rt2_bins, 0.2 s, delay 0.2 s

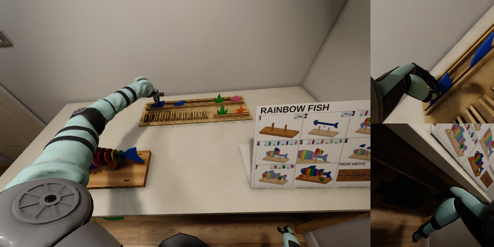R 321 -159 675, 0 0 -100, 100 0 0, 81, tips 13 -11 103, 18 88 105, 3 89 106. L 645 559 824, 6 3 -100, -86 -50 -7, 12, tips 13 -27 104, 18 -51 106, 4 -51 106. Base. Head 30 37. Camera 159 45 1324, 57 40 -72, 49 -87 -9

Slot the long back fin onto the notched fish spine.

0 128 128 128 128 128 128 0 128 128 128 128 128 128 128 128 128 128 128 128 128 128 128 217 128 128 128 128 128 128 128 128 128 128 128 128 128 128
